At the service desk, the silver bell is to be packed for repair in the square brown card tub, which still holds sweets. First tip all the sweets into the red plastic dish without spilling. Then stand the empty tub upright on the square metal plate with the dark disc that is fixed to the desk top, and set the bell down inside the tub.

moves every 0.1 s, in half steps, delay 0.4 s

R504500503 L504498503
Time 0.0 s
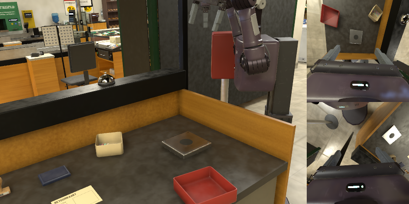C520 R565536619500600500483500402110e614504682 L541527509472596504442480579110e598503567

hold
L504504497497500496500
L506510489493498489500
L505518478490496483500e480506499
R502498502 L505522466483496476500e476506499
L502526456478496469500e467510502
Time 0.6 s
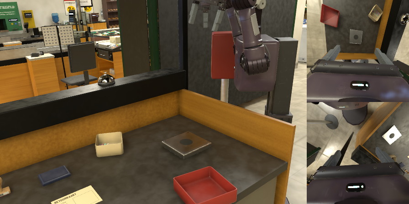C520 R565536619501600500483500402110e614504682 L541527508474596503442482579110e597503567

L497526445472496466500e459514503
L491524434464498465500e453518504
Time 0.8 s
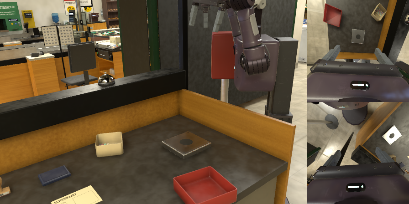C520 R565536619501600500483500402110e614504682 L542529506480598499440488579110e595503567

L480522427458502466500e449520505
L463520418452504469500e445524505
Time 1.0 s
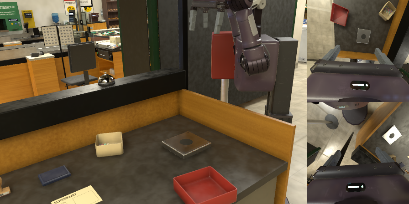C520 R565536619501600500483500402110e613504682 L541532501492599491438502579110e592504567

L441520415449510475500e443530504
L416524416448516483500e443534504
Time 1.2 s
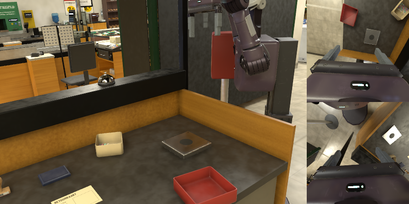C520 R565536619501600500483500402110e613504682 L540535494505598479439520577110e587506568

L393532423449524491500e443538504
L369544438452532498500e441542506
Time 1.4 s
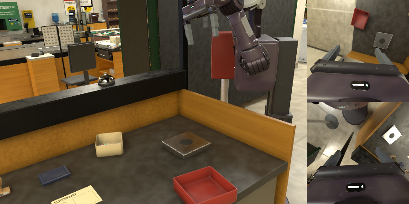C520 R565536619501600500483500402110e614504682 L536538484517591462444540572110e581509568

L351560456459540507500e441546506
L339580478470544514500e445550505
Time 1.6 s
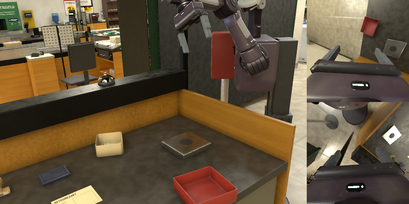C520 R565536619501600500483500402110e614504682 L527541475521581445452558566110e575512568

L338602504485548520500e447554503
L344622532499550526500e451556504
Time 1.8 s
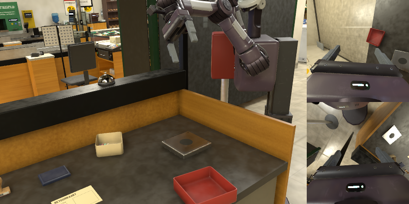C520 R565536619500600500483500402110e614504682 L513546467516569430460570560110e568517569

L359638556512548528500e455558504
L379648575525542526500e458558500
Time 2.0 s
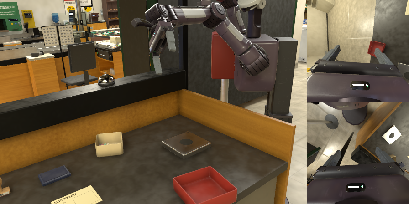C520 R565536619501600500483500402110e614504682 L495554464501561421466575557110e562522569

L403652590535538523500e462558499
L428650601541532522500e466556497
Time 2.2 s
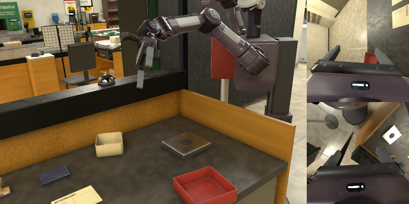C520 R565536619501600500483500402110e614504683 L478568467482559421471573562110e557528570

L452638604546524518500e470554496
L472622603549518513500e474550495
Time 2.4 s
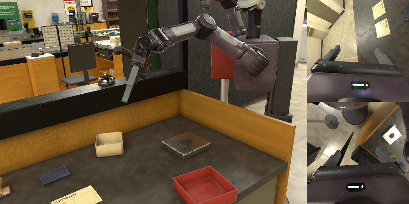C520 R565536619501600500483500402110e614504683 L464584474464563431475565572110e552534570

L489606595549514509500e479546491
L499588585546510506500e483542492
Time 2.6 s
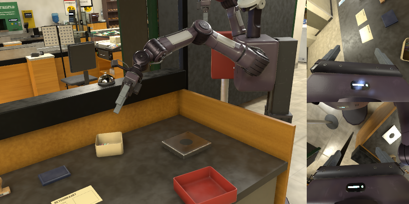C520 R565536619501600500483500402110e614504683 L455601485452569446479551583110e549540571

L507568572538506503500e487534492
L508550558530502502500e491526495
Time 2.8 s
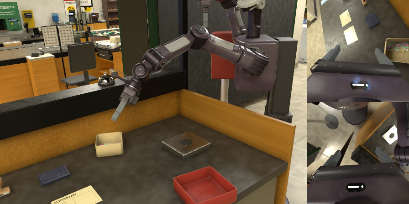C520 R565536619501600500483500402110e614504683 L451615496445575462483534592110e546545571

L509534542522500501500e493522495
L507518525512502500500e495516493
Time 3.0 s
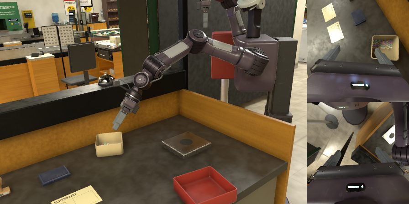C520 R565536619501600500483500402110e614504683 L451625505442579478486517597110e545550570

Le495512493
L504498503502500500500
